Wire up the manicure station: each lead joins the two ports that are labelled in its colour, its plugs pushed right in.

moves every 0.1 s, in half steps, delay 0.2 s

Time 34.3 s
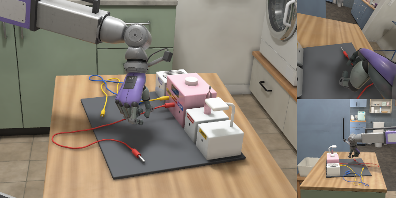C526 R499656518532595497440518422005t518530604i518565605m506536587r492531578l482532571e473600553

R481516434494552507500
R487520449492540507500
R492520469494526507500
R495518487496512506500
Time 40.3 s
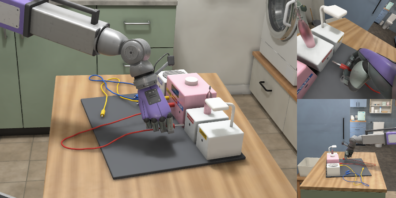C526 R517660524521595524529518406000t518536604i519560604m507532570r492529564l483531556e472604547

R515498505
R508498503
R503498501
hold
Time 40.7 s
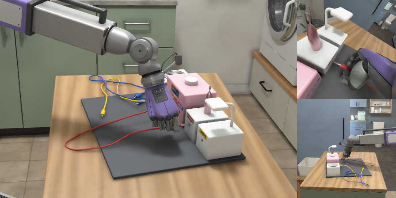C526 R521660526519595524528518406000t518536604i519560604m507532570r492529564l483531556e476604548

hold
hold
R505498502t501507496i501492495l501500501
R515498505i501491494
R522498507t501509495i502490494
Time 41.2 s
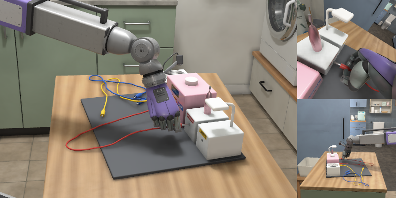C526 R521660526520595524528518406000t518536604i519559604m507532570r492529564l483531556e477604548

R523498508t501509496
R520498507508500503500t502511494i502489493
R510498503522500507500t504513493i503487492
R504496500534500510500t504515492i503485491
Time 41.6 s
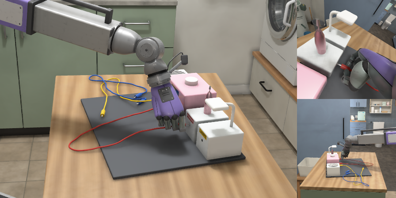C526 R525660527519595525527520406000t516536604i519559604m507532570r492529564l483531556e481604548

R506496500537498512500t505517490i504484489
R509498501537498512500t504519489i504483488
R507498502537500512500t505520487i504483487
R508498503i504483488
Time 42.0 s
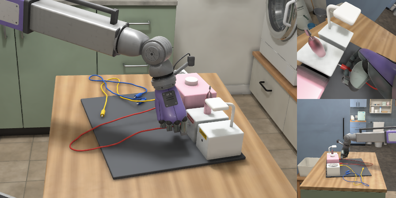C526 R525660528511586550525546415000t516536604i519558603m507532570r492529564l483531556e485602537

R508496503495498498500
R507496506473498491500
R507496508463498488500
R507498506463500488500
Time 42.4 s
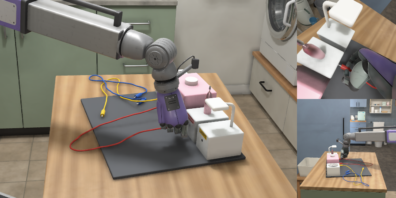C526 R525660527512587548525544414000t516537604i519557603m507532570r492529564l483531556e486601536

R507498508463500488500
R507498506461500487500
R507498508461498487500
Rt506520485i504484489
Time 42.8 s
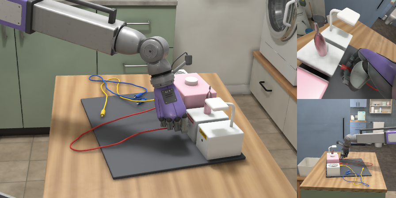C526 R525660527519595524527518406000t516536605i519557603m507532570r492529564l483531556e481604548

R508498505505500502500
R507498502527500509500
R509498501537500512500
R507498502537498513500
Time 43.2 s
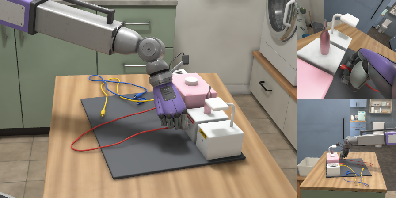C526 R526660527520595523527517405000t517537604i519557603m507532570r492529564l483531556e482605549

R507496502537498512500
R507496502537500512500
R506498500539500513500
R507498502
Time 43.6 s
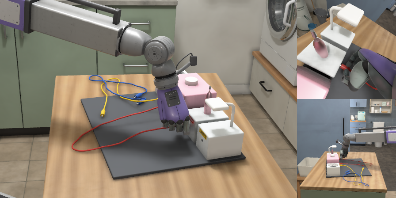C526 R527660528512587547525544413000t517537605i519557603m507532570r492529564l483531556e487602537

R505496502495498498500i504484490
R504496505470498490500
R505496507463500488500
R507496506470500490500
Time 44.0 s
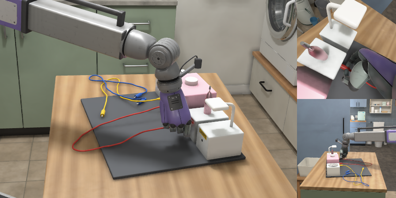C526 R527660528511587548525544414000t517537605i519558603m507532570r492529564l483531556e487601537

hold
R503498503
hold
hold
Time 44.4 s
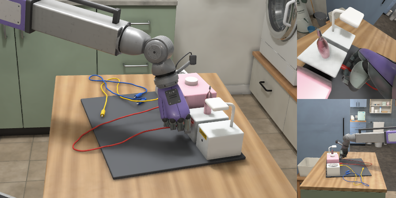C526 R527660528515592537527532409000t517537604i519558604m507532570r492529564l483531556e485602543

R505498502507500502500
R505498502520500507500
R506498500532500511500
R506498500537500512500
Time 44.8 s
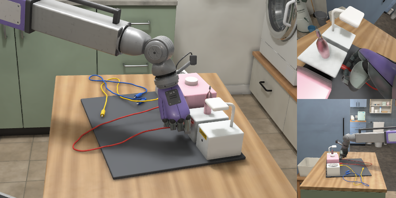C526 R527660528514590542526538411000t517537604i519558604m507532570r492529564l483531556e486602540

hold
R505496502493500498500t506520484i504484490
R504496505473498491500
R505496507463498488500
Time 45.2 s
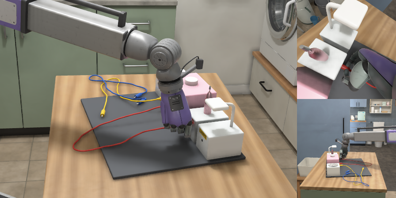C526 R527660528510584553524550417000t517537605i519558604m507532570r492529564l483531556e489601534

R507498506470500490500
R506498504
R505498502495500498500
hold
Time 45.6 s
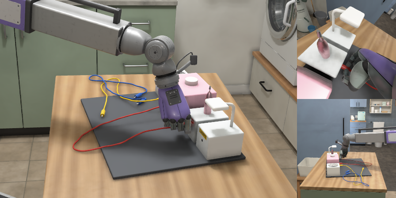C526 R527660528515592537527532409000t517537604i519558605m507532570r492529564l483531556e486602543

hold
R503498501t503511493i502491495
R498498501t500500501i500499500r500500501l501500500
Rt500499500i500501500r500499500l501500500
Rr500500499l499500500
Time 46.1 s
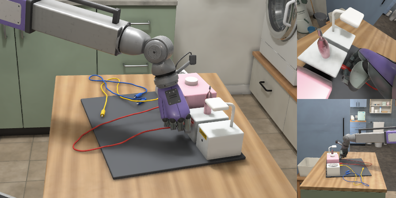C526 R527660528516592536527531409000t517537605i519559605m507532570r492529564l483531556e485602543

Rt500499499i500500499r500500499l499500500
Rt500498500i500501500l500500501
Rt500495500i499504500m500500501r500500501
Rt500493500i499506501m500500503r500499505l501500505
R496490500t500496500i499505500m500502511r499501509l500500509
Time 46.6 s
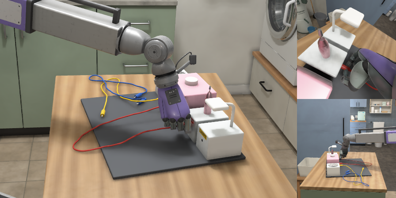C526 R528660528516592536527531409000t517534605i518561605m507532570r493529564l482531556e485602543

R490482497i500501500m500501507r499501507l500500506
R476470492m500502507r499501505l500501508
R460464492500504500500t500501499r500501503
R444466498498514501500m500501503r500501503l500501505
